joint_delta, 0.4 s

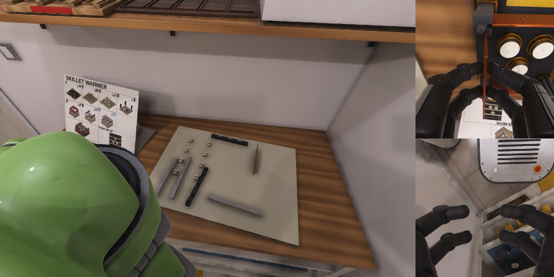R joints -5 -42 -6 135 147 105 62, 172 -190 768, 1 0 -100, 0 100 0, 34, tips 19 -25 130, 18 25 131, -18 25 131, -18 -25 130. L joints 97 -15 69 67 142 146 -25, 110 631 992, 30 17 -94, -51 86 -1, 0, tips 19 7 146, 18 -7 146, -18 -7 146, -18 7 146. Torso joints 749. Base. Head 39 46. Camera 92 53 1597, 54 44 -72, 63 -77 0

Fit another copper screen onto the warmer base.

R499500500500500500501500t500500500i500500500m500500500r500500500 L500499479515517477514500t500490496i500515493m500515493r500484492 B500500500 E499500
